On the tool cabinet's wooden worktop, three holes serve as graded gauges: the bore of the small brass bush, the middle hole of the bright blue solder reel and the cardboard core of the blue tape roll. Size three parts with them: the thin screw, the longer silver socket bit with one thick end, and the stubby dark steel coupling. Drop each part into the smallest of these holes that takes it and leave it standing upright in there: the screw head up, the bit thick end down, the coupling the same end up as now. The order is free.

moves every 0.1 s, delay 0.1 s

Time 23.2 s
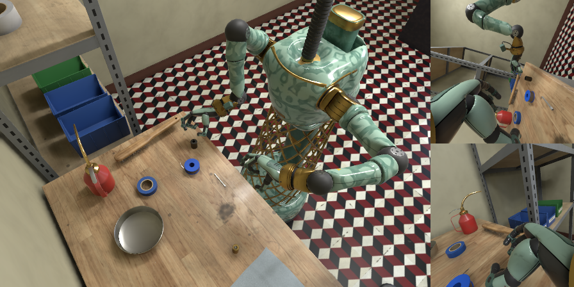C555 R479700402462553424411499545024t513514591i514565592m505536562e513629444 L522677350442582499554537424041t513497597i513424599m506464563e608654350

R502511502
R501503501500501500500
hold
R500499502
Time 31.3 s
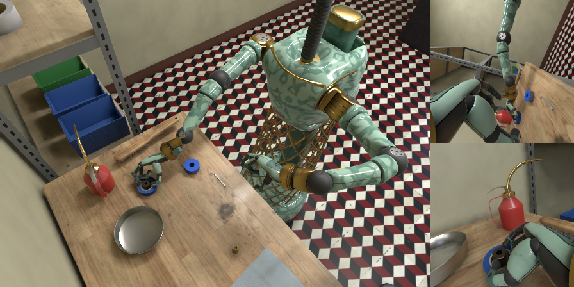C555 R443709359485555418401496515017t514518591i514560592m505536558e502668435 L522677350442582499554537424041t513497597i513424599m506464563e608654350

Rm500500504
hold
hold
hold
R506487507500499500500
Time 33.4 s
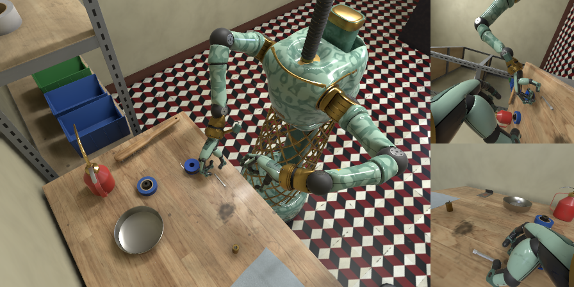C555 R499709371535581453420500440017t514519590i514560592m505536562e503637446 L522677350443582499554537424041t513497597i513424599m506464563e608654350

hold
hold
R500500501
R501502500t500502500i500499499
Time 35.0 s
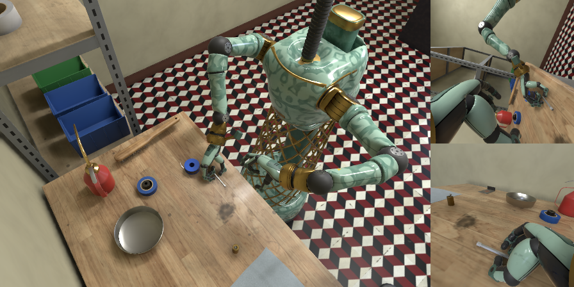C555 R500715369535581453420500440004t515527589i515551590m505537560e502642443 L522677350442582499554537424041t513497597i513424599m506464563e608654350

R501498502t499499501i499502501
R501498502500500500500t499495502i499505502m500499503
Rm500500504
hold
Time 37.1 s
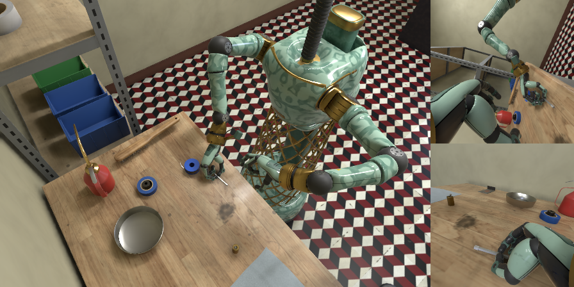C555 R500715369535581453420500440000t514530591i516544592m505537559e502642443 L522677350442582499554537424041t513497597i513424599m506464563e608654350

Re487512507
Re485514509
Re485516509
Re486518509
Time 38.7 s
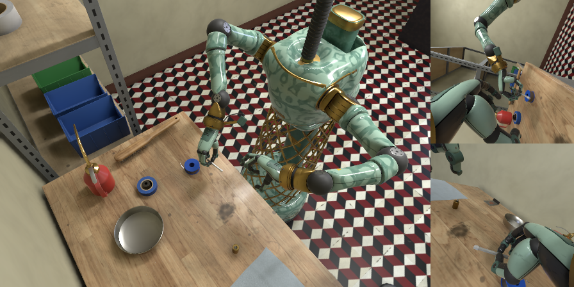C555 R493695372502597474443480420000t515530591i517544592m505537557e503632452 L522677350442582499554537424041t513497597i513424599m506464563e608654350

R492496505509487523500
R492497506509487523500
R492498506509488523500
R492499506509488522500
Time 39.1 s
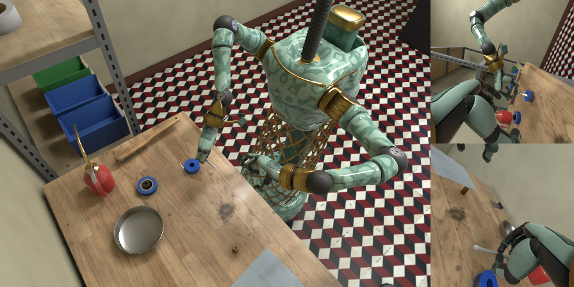C555 R488693374471595485469476408000t515530591i517544592m505537557e508628450 L522677350442582499554537424041t513497597i513424599m506464563e608654350

R492499506509488522500
R492500506509488523500
R492501506509488523500
R492502506509488522500
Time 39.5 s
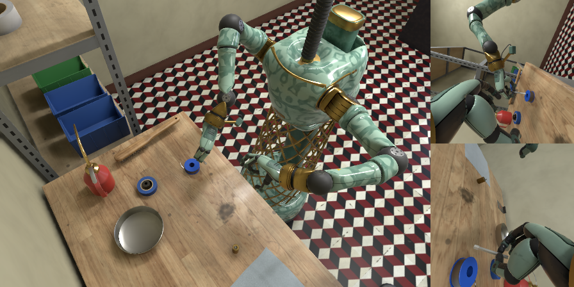C555 R484692375446583489491481402000t515530591i517544592m505537557e511627448 L522677350442582499554537424041t513497597i513424599m506464563e608654350

R492503506509488522500
R492504506508489520500
R494507506507490517500
R496510505505493513500e493510495
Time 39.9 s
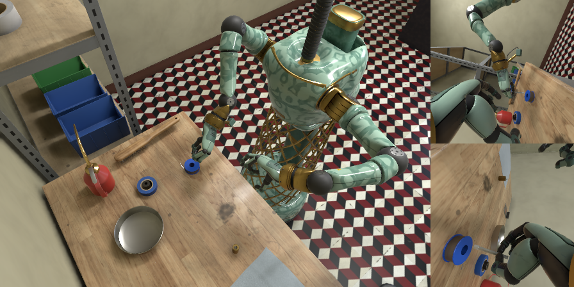C555 R479693377424564487513495401000t515530591i517544592m505537557e511628447 L522677350442582499554537424041t513497597i513424599m506464563e608654350

R498509503503496508500
R500505502
hold
hold
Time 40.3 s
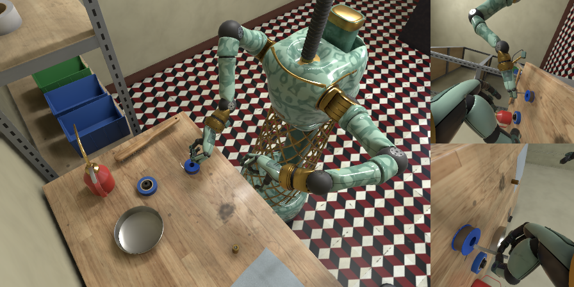C555 R478696378419556485519500402000t515531591i517544592m505537557e510630446 L522677350442582499554537424041t513497597i513424599m506464563e608654350

hold
R500501502496500501500
R500502502492500502500
R500502502490500502500
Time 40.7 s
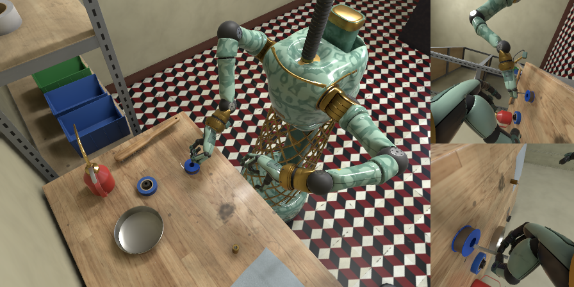C555 R478696378418554481519495402000t515531591i517544592m505537557e507632446 L522677350442582499554537424041t513497597i513424599m506464563e608654350

R501502502490500502500
R501504502493500501500
R501506502496500500500
R500508501
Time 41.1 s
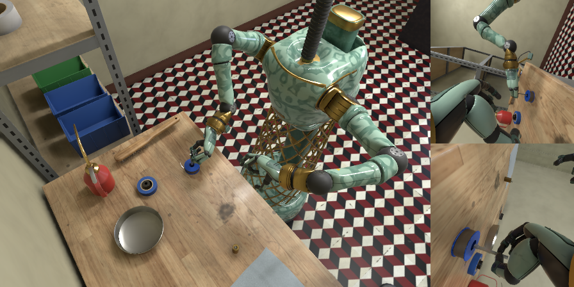C555 R478698378417550476519484403000t515531591i517544592m505537557e504636446 L522677350442582499554537424041t513497597i513424599m506464563e608654350

R500511501
R501511502
R501509502
R500505502
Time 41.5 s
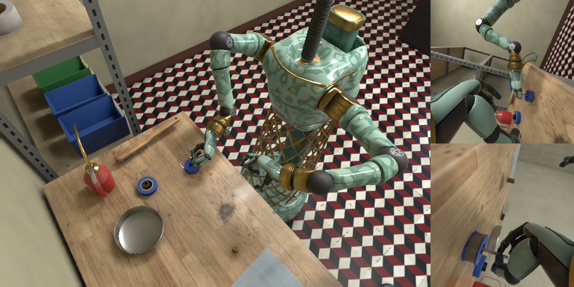C555 R478703378417550476519484403000t515531591i517544592m505537557e503639445 L522677350442582499554537424041t513497597i513424599m506464563e608654350

hold
hold
hold
Rt501502499i500498498
Rt500501500i500499500
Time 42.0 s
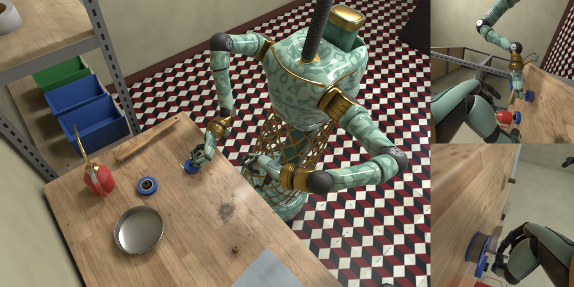C555 R478703378417550476519484403000t515531591i517544592m505537557e503639445 L522677350442582499554537424041t513497597i513424599m506464563e608654350

Rt500499500i500501500
Rt500498500i500502500
Rt500496500i500504500
Rt500490500i499512500m500500502
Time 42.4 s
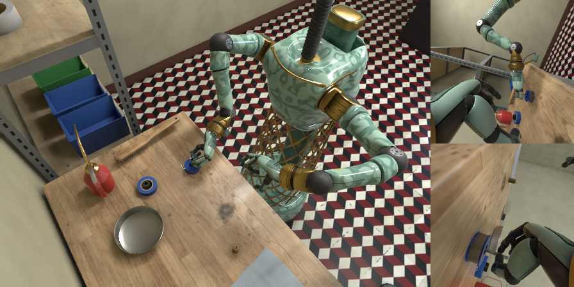C555 R478703378417550476519484403000t515529591i516546592m505537557e502639445 L522677350442582499554537424041t513497597i513424599m506464563e608654350

Rt499484500i498519499m500500504
Rt498481504i497524502m500500504
Rt499483510i498524511m500500503
Rt500484512i498517512m500500502
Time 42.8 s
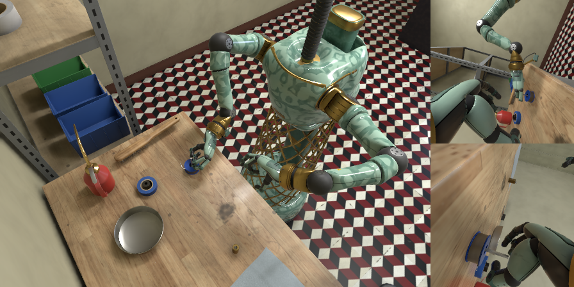C555 R478703378417550476519484403028t513512593i514568594m505536561e503639445 L522677350442582499554537424041t513497597i513424599m506464563e608654350

Rt499489508
Rt499494503
hold
hold
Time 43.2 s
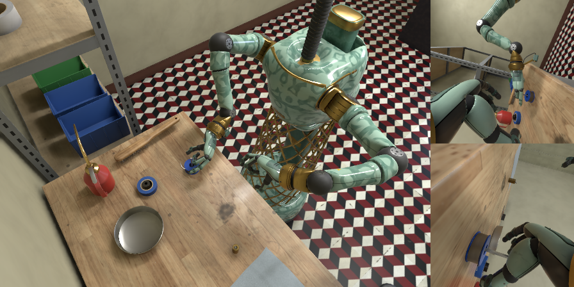C555 R478703378417550476519484403048t512498604i513581605m505536562e503639445 L522677350442582499554537424041t513497597i513424599m506464563e608654350

hold
hold
R501499502
R506493503
R511485505
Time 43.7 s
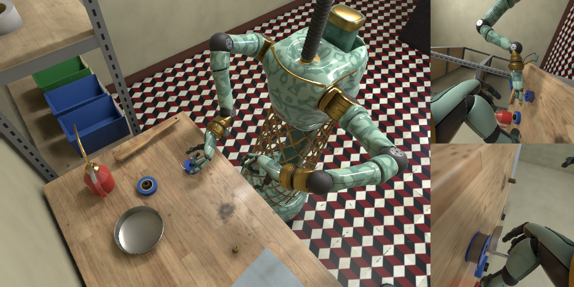C555 R479703378417550476519484403048t512498604i513581605m505536562e503638445 L522677350442582499554537424041t513497597i513424599m506464563e608654350

R511474506500500498500
R509466508501500495500e508474520
R510464515502500492500e509471528
R512466522502500490500e513470532
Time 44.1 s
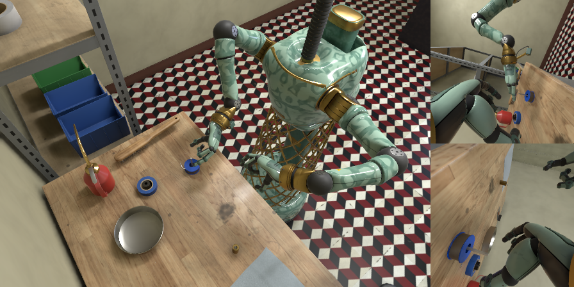C555 R483691381420555476518485403048t512498604i513581605m505536562e507627454 L522677350442582499554537424041t513497597i513424599m506464563e608654350

R513471523502500491500e515475530
R512476520502500493500e516481525
R508482515502500495500
R505488511501500496500
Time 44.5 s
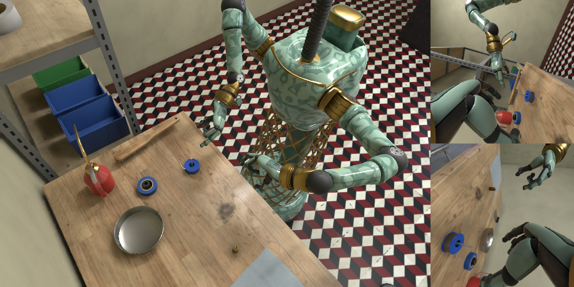C555 R489679390428565478517486402048t512498604i513581605m505536562e514617466 L522677350442582499554537424041t513497597i513424599m506464563e608654350

R503494506
R501499503
hold
hold
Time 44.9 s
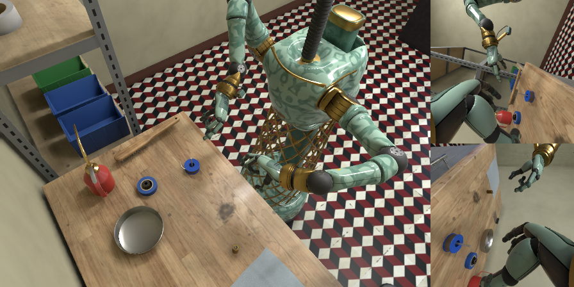C555 R490676391429567478516486402048t512498604i513581605m505536562e516616468 L522677350442582499554537424041t513497597i513424599m506464563e608654350

hold
hold
hold
hold
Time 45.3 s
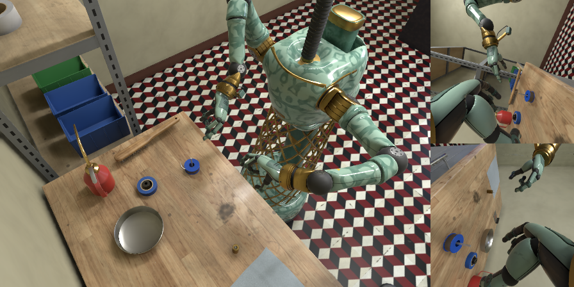C555 R490676391429567478516486402048t512498604i513581605m505536562e516616468 L522677350442582499554537424041t513497597i513424599m506464563e608654350

hold
hold
hold
hold
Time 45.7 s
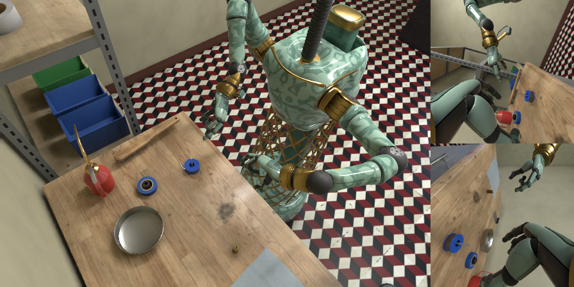C555 R490677391429567478516486402048t512498604i513581605m505536562e516616468 L522677350442582499554537424041t513497597i513424599m506464563e608654350

done
